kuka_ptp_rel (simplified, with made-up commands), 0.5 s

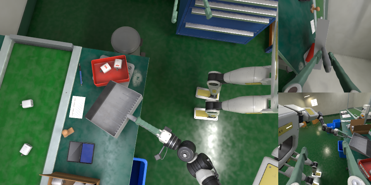R joints 96 48 -39 113 -65 42 -112, 467 -107 450, -25 91 -33, 97 26 -3, 124. L joints 91 72 -111 122 39 -20 -33, 611 312 207, 90 -39 -19, 15 -12 98, 21. Torso joints 416. Camera 605 363 1157, 3 -20 -98, -99 -15 0

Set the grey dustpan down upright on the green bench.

R: PTP_REL {A1 0.13, A2 0.02, A3 0.16, A4 0.15, A5 0.01, A6 0.01, A7 0.25}
L: PTP_REL {A1 -20.18, A2 -20.25, A3 5.70, A4 -8.45, A5 36.13, A6 -5.94, A7 -21.53}
L: GRIP(0.0)
SET_torso({t1 -1.2})
